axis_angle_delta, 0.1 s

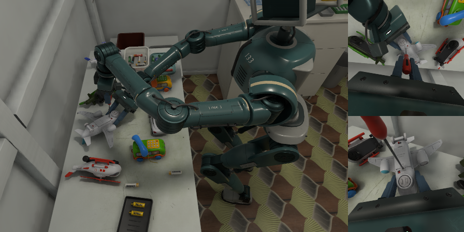R 623 229 789, 47 70 -54, 86 -51 8, 46. L 609 232 923, 16 8 -98, -21 98 5, 17. Base. Camera 216 783 1614, 15 -60 -79, -97 -24 0

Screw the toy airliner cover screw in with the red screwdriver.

right position: 0.0 0.0 0.2; rotation: 0.76 -0.56 0.33 0.6; gripper: 3.7
left position: 0.1 0.0 -0.1; rotation: 0.16 0.08 -0.98 21.3; gripper: 0.8
base: 0.0 0.0 0.0
